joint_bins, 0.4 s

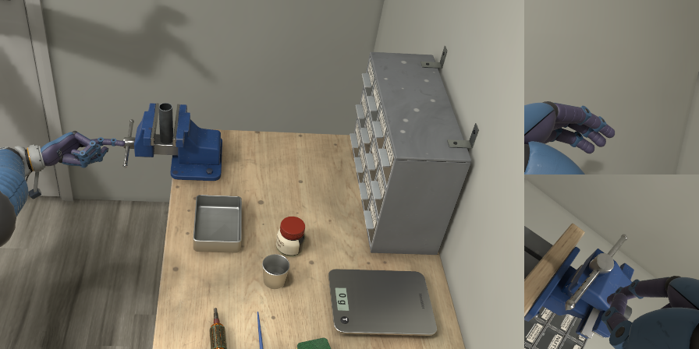R joints 138 2 -111 123 -164 92 -137, 644 205 79, 95 -30 -6, 30 93 20, 0, tips 35 90 107, 30 118 142, 5 31 68, -9 28 61. L joints 56 119 18 132 76 -91 126, 433 483 418, 86 3 -51, -13 -95 -28, 116, tips 15 27 139, 23 -111 142, 6 -111 142, -11 -112 137. Torso joints 145. Camera 924 -1042 1204, 6 74 -68, 100 -2 7

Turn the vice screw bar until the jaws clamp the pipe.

142 115 99 126 128 123 162 0 128 128 128 128 128 128 128 128 128 128 128 128 128 128 128 128 128 128 128 255 128 128 128 128 128 128 128 128 128 128 128 128 128
